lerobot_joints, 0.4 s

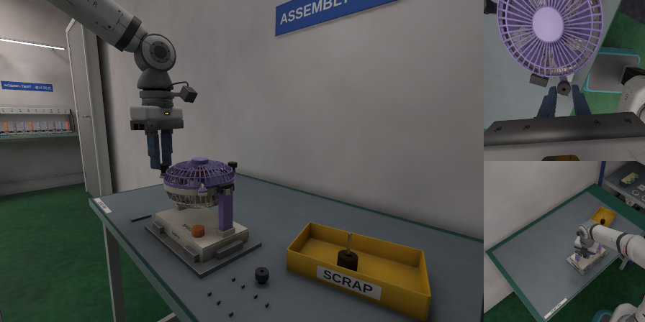R joints 23 6 116 0 58 59, 442 -161 169, 0 0 -100, -99 -15 0, 26. Torso joints 372. Base. Camera 98 -593 275, 83 53 -19, 54 -84 1
{"j1.pos": 22.8, "j2.pos": 6.2, "j3.pos": 115.6, "j4.pos": -0.3, "j5.pos": 58.2, "j6.pos": 58.8, "grip.pos": 23, "t1.pos": 371.9, "forward.pos": 0.0, "left.pos": 0.0, "turn_left.pos": 0.0}

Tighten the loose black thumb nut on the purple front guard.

{"j1.pos": 23.2, "j2.pos": 5.9, "j3.pos": 115.9, "j4.pos": -0.4, "j5.pos": 58.5, "j6.pos": 5.7, "grip.pos": 9, "t1.pos": 371.9, "forward.pos": 0.0, "left.pos": 0.0, "turn_left.pos": 0.0}
